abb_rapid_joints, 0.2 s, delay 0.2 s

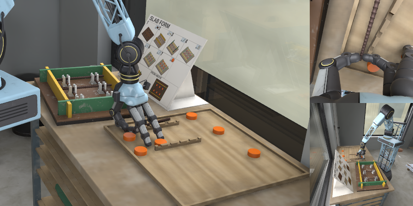R joints -27 52 -31 120 62 26 36, 606 0 811, 0 -2 -100, 2 -100 2, 3, tips 0 -15 157, 30 117 163, 0 12 160, -30 117 163. Torso joints 570. Camera -492 -1059 1556, 70 60 -39, 67 -74 6
MoveAbsJ [-27.1,52.0,-31.5,119.5,62.0,26.4,35.9], vmax, fine, tool0;
g_MoveTo 3.3;
Set_thumb [0.0,-14.7,157.4];
Set_index [30.3,117.4,163.1];
Set_middle [0.0,11.9,159.6];
Set_ring [-30.3,116.6,163.3];
Set_torso [569.7];

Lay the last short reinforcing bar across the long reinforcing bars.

MoveAbsJ [-31.6,52.9,-35.9,119.5,61.2,28.9,47.5], vmax, fine, tool0;
g_MoveTo 0.5;
Set_thumb [0.0,-8.6,154.4];
Set_index [30.3,115.0,164.4];
Set_middle [0.0,2.6,154.8];
Set_ring [-30.3,114.6,165.3];
